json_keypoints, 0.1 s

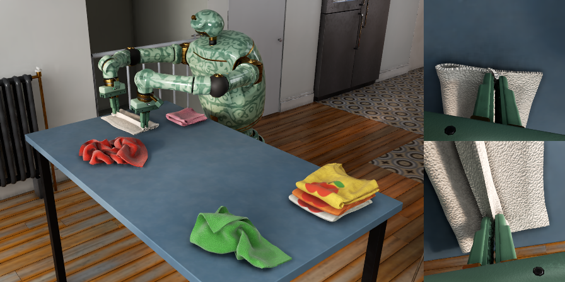R 673 -99 828, -1 13 -99, 100 4 -1, 5. L 668 137 830, 0 -15 -99, 100 -4 0, 4. Base. Camera 1630 1733 1553, -59 -70 -40, -77 64 0
{"right": {"points": [674.3, -114.2, 947.4, 660.8, -99.2, 828.5, 685.3, -98.3, 828.3]}, "left": {"points": [668.0, 154.0, 948.7, 679.9, 136.2, 830.0, 655.7, 137.1, 829.9]}, "base": [0.0, 0.0, 0.000]}

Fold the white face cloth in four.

{"right": {"points": [676.1, -115.2, 946.5, 654.3, -100.2, 827.4, 698.8, -98.6, 827.8]}, "left": {"points": [669.1, 153.9, 948.8, 693.0, 135.5, 830.5, 647.8, 137.2, 829.8]}, "base": [0.0, 0.1, 0.000]}
